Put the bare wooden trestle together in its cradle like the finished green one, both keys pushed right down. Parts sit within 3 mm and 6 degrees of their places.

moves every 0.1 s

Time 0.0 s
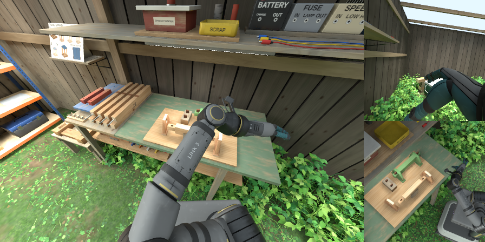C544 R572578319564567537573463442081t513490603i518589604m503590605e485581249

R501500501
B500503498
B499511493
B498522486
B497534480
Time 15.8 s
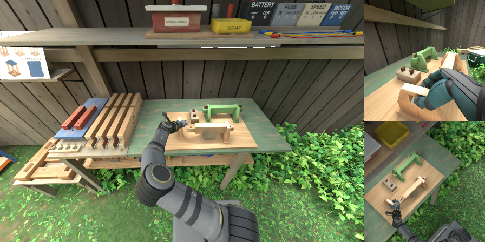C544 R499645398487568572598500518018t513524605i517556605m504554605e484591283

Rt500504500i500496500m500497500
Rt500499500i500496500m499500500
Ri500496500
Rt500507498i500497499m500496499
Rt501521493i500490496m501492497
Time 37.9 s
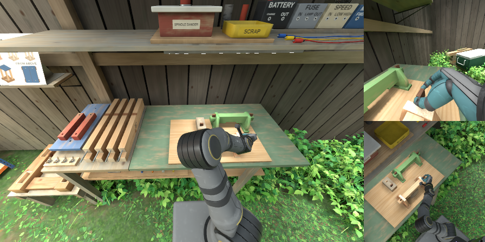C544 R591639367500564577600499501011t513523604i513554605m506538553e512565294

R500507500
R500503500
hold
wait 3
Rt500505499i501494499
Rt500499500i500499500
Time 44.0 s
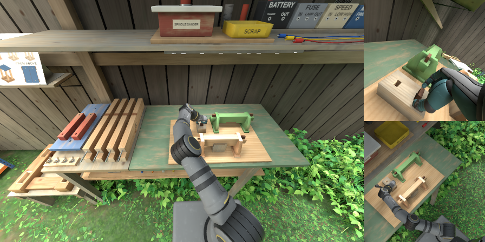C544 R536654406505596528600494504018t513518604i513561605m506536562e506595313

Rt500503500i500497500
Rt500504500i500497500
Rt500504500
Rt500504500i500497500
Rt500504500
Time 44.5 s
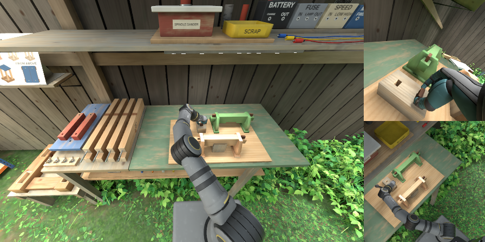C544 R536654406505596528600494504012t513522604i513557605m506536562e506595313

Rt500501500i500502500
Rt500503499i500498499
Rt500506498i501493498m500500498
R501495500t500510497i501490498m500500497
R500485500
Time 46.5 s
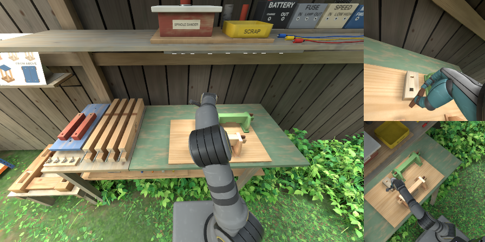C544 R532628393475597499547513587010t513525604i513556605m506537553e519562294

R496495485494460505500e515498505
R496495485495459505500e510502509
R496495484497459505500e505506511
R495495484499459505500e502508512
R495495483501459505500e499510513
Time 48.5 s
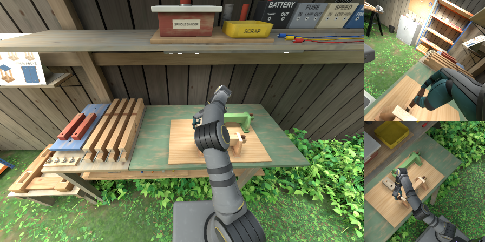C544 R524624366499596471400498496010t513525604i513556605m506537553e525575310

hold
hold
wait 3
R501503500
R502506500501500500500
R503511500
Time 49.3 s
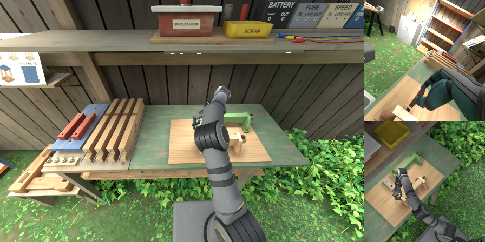C544 R524625366499596471400498496010t513525604i513556605m506537553e524575311

R503514500
R502518501
R501519501
R501521500
R501520500
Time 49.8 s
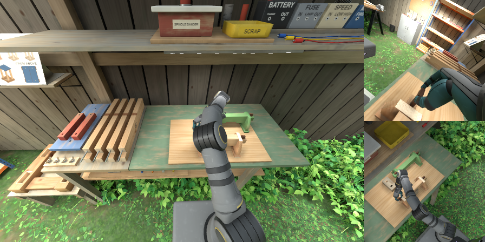C544 R525632366499596472400498496010t513525604i513556605m506537553e523577312

R501519500
R501516500e494509504
R501511500
R501507500
hold
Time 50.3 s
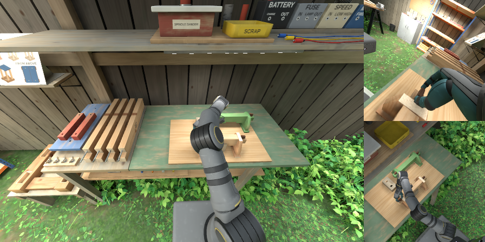C544 R525639366499596472400498496010t513524604i513556605m506537553e522580313

hold
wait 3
Rt500504499i501495499
Rt501500500i500499500
Rt500499500i500501500
Rt500499500i500502500
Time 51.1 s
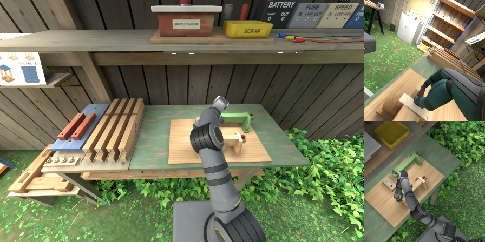C544 R525639366499596472400498496012t514523604i513557605m506537553e522580313

Rt500498500i500503500
Rt500497500i500503500
hold
Rt500496500i500501500m500499503
Rm500500505
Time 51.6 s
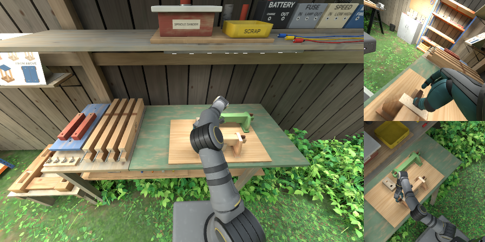C544 R525639366499596472400498496016t513520604i513561605m506537554e522580313

Ri500501500
R501496500t499498500m500500505
R501489500m499500504
R504485500m499499504
R509487501
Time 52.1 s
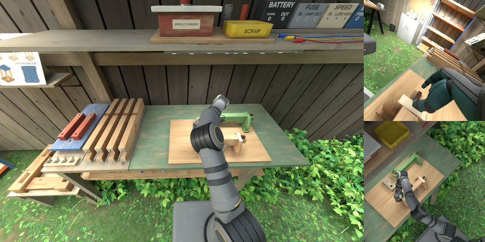C544 R526637366499596472400498496019t513517604i513562605m505537561e522579313

R515493502m500500501
R518499502
R516504501
R510508500
R505510500
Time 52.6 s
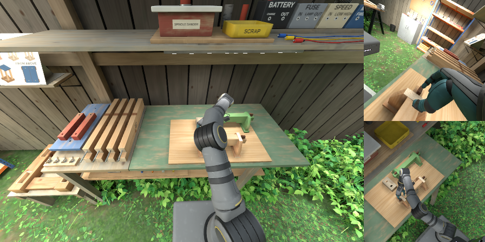C544 R531636367499596472400498496020t512517604i513562605m505536562e525580314

R501509500
R500506500
R500503500
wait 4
R501502500i500500501
R501503500
hold
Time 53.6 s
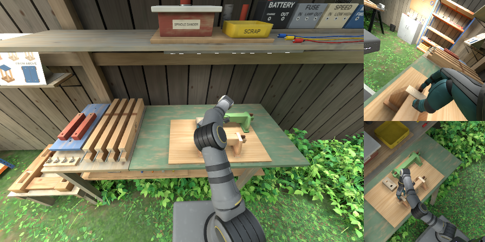C544 R531638367499596472400497496019t512517604i513561606m505536562e525581315

R500504500
hold
Ri499501500
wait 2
R501495500t500495500i499507500
R502485499501500500500t500492500i499512500
R507469493504499500500i499513500
R515457484509500501500i500505500
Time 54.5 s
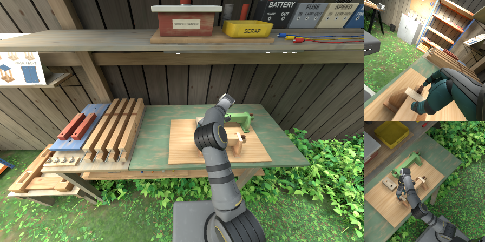C544 R532634366498596473400497496030t512511604i512571605m505537562e525579314

R527454474515500501500i501499500
R535457466519500501500
R538463463520500501500
R535468464518500501500
R528476472514499500500
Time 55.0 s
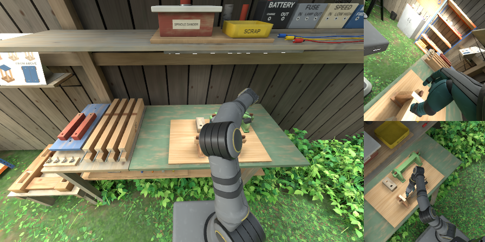C544 R545617355497600498400497496032t512509604i513570605m505537562e526562297

R519484481509499500500
R511492490
R505496496502500500500
hold
hold
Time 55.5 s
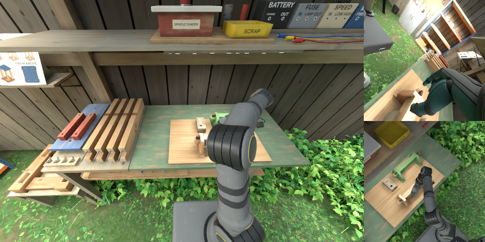C544 R549613350497600507400497495032t512509604i513570605m505537562e529557291

hold
hold
hold
hold
hold
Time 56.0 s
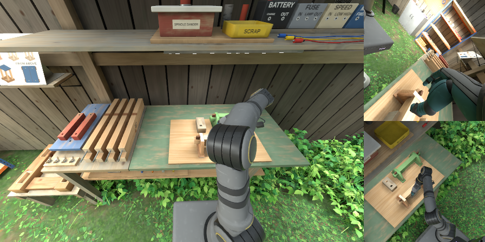C544 R549613350497600507400497495032t512509604i513570605m505537562e529557291

hold
hold
hold
hold
hold
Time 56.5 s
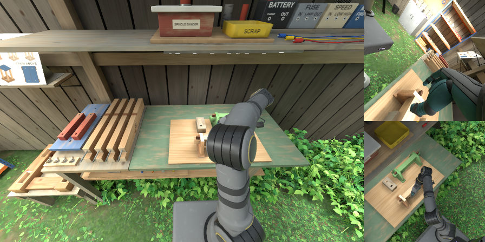C544 R549613350497600507400497495032t512509604i513570605m505537562e529557291

done
